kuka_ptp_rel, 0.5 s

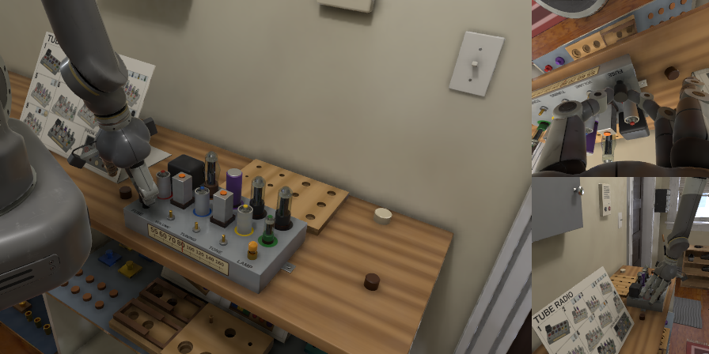R joints -62 38 -17 137 -2 -5 -31, 370 261 91, 25 4 -97, 7 100 6, 19, tips 0 -22 174, 30 108 170, 0 21 177, -30 110 169. Torso joints 884. Base. Camera 53 -463 610, 57 63 -52, 77 -63 7

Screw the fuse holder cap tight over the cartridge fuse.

PTP_REL {A1 -8.34, A2 2.46, A3 -6.17, A4 -3.62, A5 10.26, A6 9.18, A7 10.00}
GRIP(4.1)
SET_thumb({thumb_x 0.0, thumb_y -5.5, thumb_z 2.6})
SET_index({index_x 0.0, index_y -3.4, index_z 1.9})
SET_middle({middle_x 0.0, middle_y 8.1, middle_z 4.4})
SET_ring({ring_x 0.0, ring_y -3.8, ring_z 2.5})
